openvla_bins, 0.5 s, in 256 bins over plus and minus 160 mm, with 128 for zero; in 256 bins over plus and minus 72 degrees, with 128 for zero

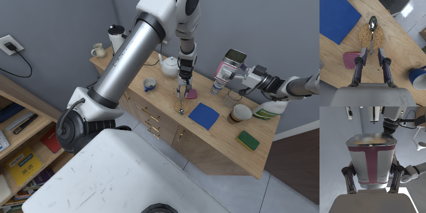R 303 -181 525, -77 -55 33, -64 67 -38, 73. L 136 -72 715, 0 71 71, -100 0 1, 30. Camera 673, 0 -50 -87

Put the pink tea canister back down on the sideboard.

128 128 128 128 128 128 159 150 53 46 124 116 103 255
